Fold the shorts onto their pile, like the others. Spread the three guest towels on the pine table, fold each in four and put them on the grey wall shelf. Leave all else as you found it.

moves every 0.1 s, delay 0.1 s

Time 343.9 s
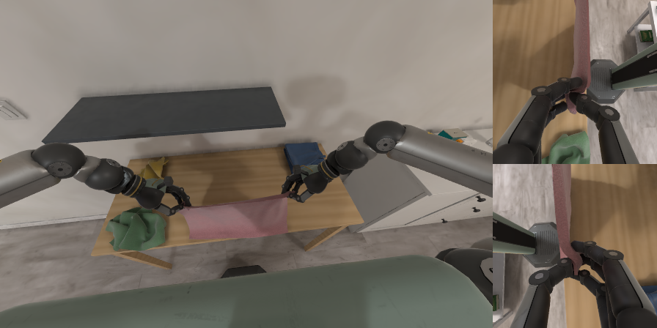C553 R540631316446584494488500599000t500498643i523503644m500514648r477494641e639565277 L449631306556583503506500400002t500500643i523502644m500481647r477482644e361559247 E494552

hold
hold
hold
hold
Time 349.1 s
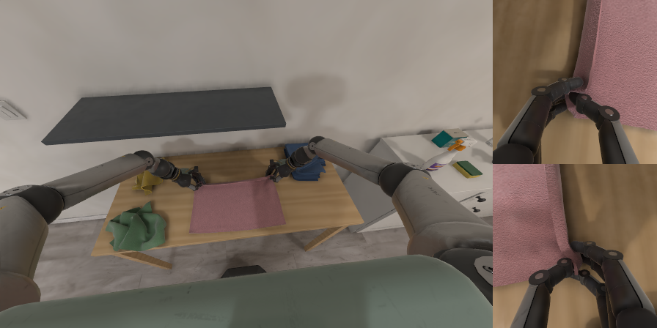C553 R534684369449585508494488599000t500499643i523502644m500514648r477494641e605591304 L442685357548586520519512403002t500500643i523502644m500480648r477482644e386585280 E494552

R501498503t500485501i500518503m500505499r500526506 L499498502502499500500t500516501i500484502m500498499r500491502
R501498503502501500500t500474502i500529503m500515499r500530506 L498498502502499501500t500528502i500471503m500488499r500486502
R500497503503501500500t500467502i500526502m500517499r500531503 L498498503502499501500t500535502i500473502m500485499r500486502
R500498502502501500500i500517500m500516499r500519501 L499497503502499500500t500528501i500479501r500492501
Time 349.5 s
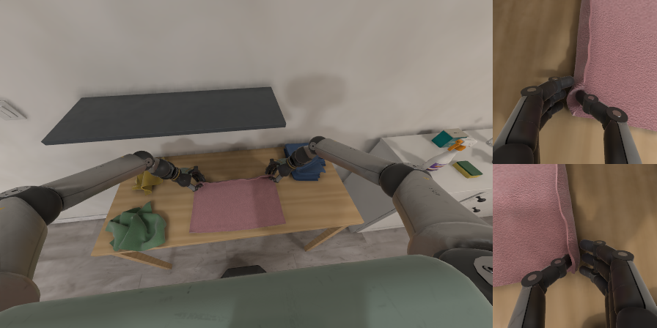C553 R534684371449585510496486599019t500484644i523522647m500522647r477517647e605591304 L442684359546586523521514403022t500515644i523484646m500475647r477473646e386585280 E494552

R500498503502501500500t500485500m500508500r500511500 L499497503502499500500t500515500i500487500m500494500
R500498503502501500500t500494500r500505500 L499498503502498500500
R500498503502501501500i500501500m500501500 L500498503502498500500t500501500
R500498503502501501500 L499498503502499500500
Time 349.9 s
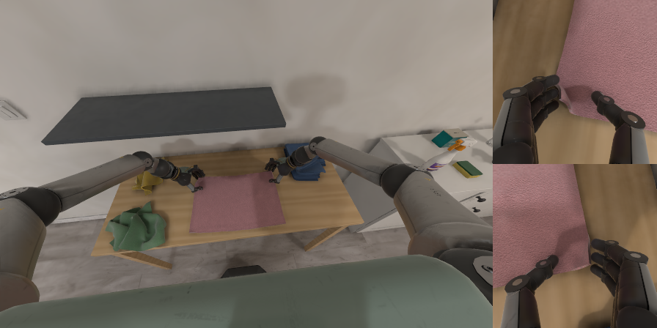C553 R534684372449585513497483598049t500466645i523533646m500533647r477532647e606591303 L441684360546585526523517404050t500535645i523468647m500467647r477467647e385585279 E494552

R500498503502501500500 L499498503502499500500
R500497503502502500500 L499498503502499500500m500501500
R500497502502502500500 L499497503503499500500
R500497503502501500500 L499497503503499501500
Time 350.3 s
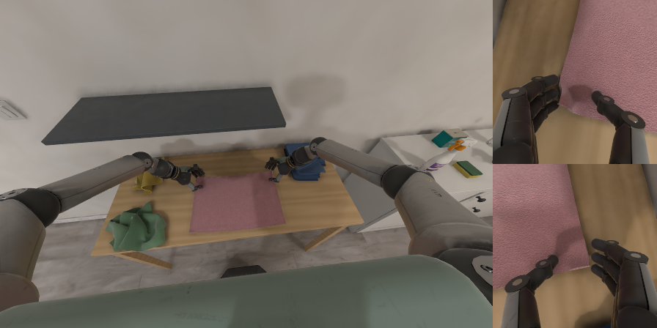C553 R534683374449584517500480598050t500465645i523533646m500533647r477533647e606591303 L441683362545584529524520405050t500535645i523467647m500467647r477467647e385585279 E494552

R500497503502501500500 L500498502502499501500
R500498503503501501500 L500498503502499500500
R500499503 L500498502502499500500
R501499501501501500500 L499498501e501498503
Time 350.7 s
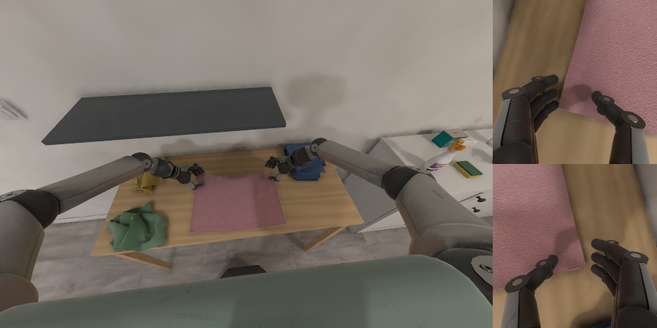C553 R534683376448583520501477597050t500465645i523533646m500533647r477533647e607592302 L440682364544583533526523406050t500535645i523467647m500467647r477467647e384585278 E494552

Le502498504
L500499499
hold
R500499498t500498500i500501500m500502500r500502500 Lt500502500i500498500m500498500r500498500
R499496495501498499500t500495500i500505500m500505500r500505500 L502498498501501502500t500505500i500495500m500495500r500494500
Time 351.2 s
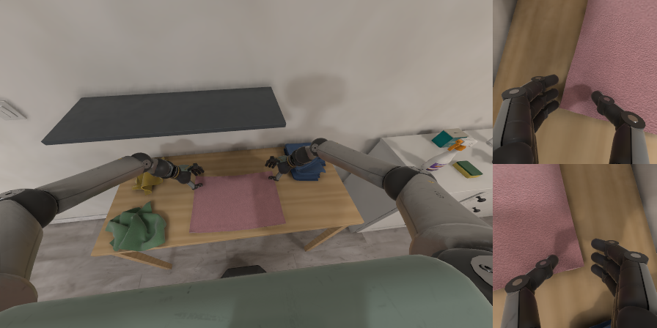C553 R534682377449583521502476597050t500465645i523533646m500533647r477533647e607592302 L440682365544583533526524406050t500535645i523467647m500467647r477467647e384585278 E494552

R498493489502495497500t500492500i500508500m500508500r500509500 L505496497503503504500t500509500i500491500m500491500r500491500
R496489483502492496500t500489500i500511500m500511500r500511500 L509493495505505506500t500511500i500489500m500489500r500489500
R495486478503490494500t500488500i500512500m500512500r500512500e508489501 L511492494506506508500t500512500i500488500m500488500r500488500
R493484474503487493500t500487500i500512500m500512500r500512500 L513491494508507509500t500513500i500488500m500488500r500488500
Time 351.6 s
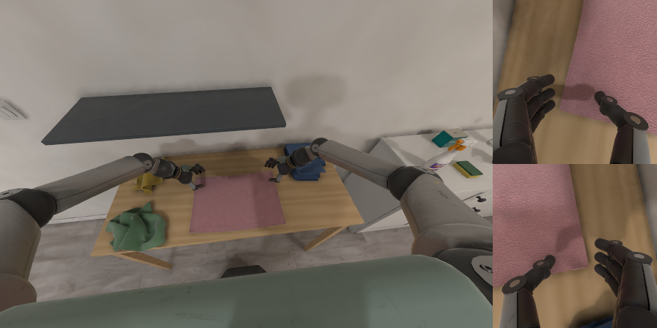C553 R533680372450585520494474596063t500459645i523540646m500540647r477540647e610590301 L442681364541584535520529406064t500541645i523459647m500460647r477460647e383584278 E494552

R492483471503486492500t500487500i500512500m500512500r500512500 L515490493509509511500t500513500i500488500m500488500r500488500
R491485471504485492500t500487500i500512500m500512500r500512500 L516491494509509512500t500513500i500488500m500488500r500488500
R490487472504485492500t500487500i500512500m500512500r500512500 L516493495509509512500t500513500i500489500m500488500r500488500
R490491474504485492500t500488500i500512500m500512500r500511500 L516496496508510511500t500512500i500489500m500488500r500488500e508496511
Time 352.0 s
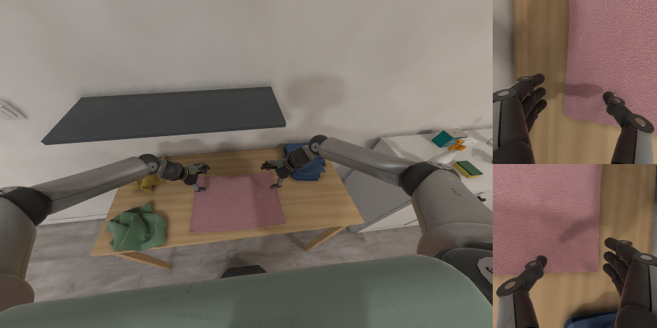C553 R531674362456588516475471592088t500447645i523553647m500553647r477553647e614585301 L447677362533586540506541409089t500554645i523447647m500447647r477447647e383582278 E494552

R489495476504486492500t500489500i500510500m500510500r500510500 L516497498506511511500t500511500i500490500m500490500r500490500
R489498477504486492500t500492499r500506499 L515498500505511512500t500507500
R488499477505486492500 L515500500504512512500
R487499477505487493500 L515499501503513511500
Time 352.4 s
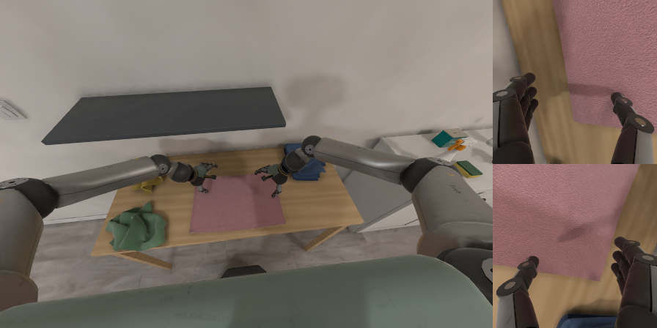C553 R526671350465593513449469580118t500432645i523567647m500568647r477567647e613584303 L455676361523586545480549415118t500568645i523432647m500432647r477432647e386580283 E494552

R488499477505487493500t500499500 L515499500503513511500
R488500478505487493500e489499509 L515498500503512511500
R487500478506486493500 L515499500503512512500
R486499479506487493500 L515499500503513512500
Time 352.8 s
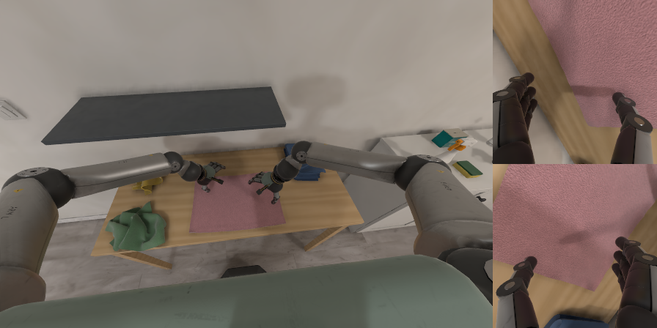C553 R521671340472595514430470565120t500430645i523568647m500568647r477568646e609584305 L462676362517588545456548424120t500569645i523432647m500431647r477431647e393579290 E494552

R486500479505487493500 L515499501503513511500
R486500480505487493500 L515499500503513511500
R485501480505487493500 L515499500503512512500e523494516
R485501480505487493500 L515499501503512512500
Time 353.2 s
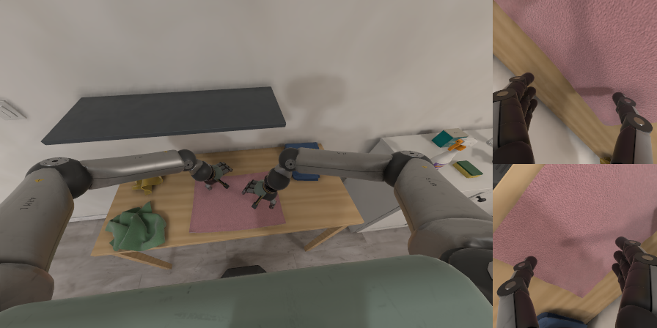C553 R515671331479596518416473547120t500430645i523568647m500568647r477568646e602585309 L468676363511588546434541437120t500570645i523432647m500431647r477431647e400578296 E494552

R485501481505486493500 L515499501503513512500
R484501482506486493500 L516499500503513511500
R483502482506487493500e468501512 L515499500503512511500
R483503482505487492500e465496515 L515499500503512511500
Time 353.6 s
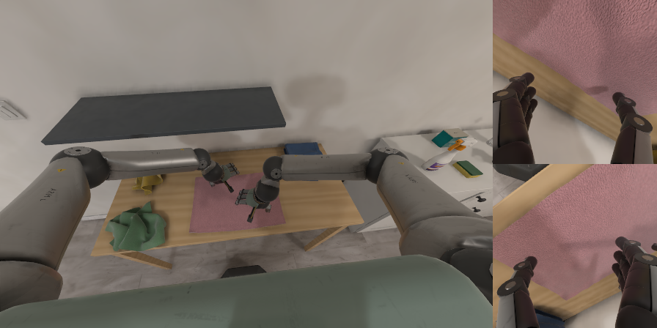C553 R509672324484596521407478529120t500430645i523568647m500568647r477568646e592587313 L474676363505587548419531451120t500570645i523432647m500431647r477431647e410576302 E494552

R483502484505487492500e462491516 L515499500503513512500
R483503484505487493500e460489514 L515500501503513512500
R483504485505487493500e459489512 L515499501503512511500
R484504488505488494500e459488509 L514499500503511510500
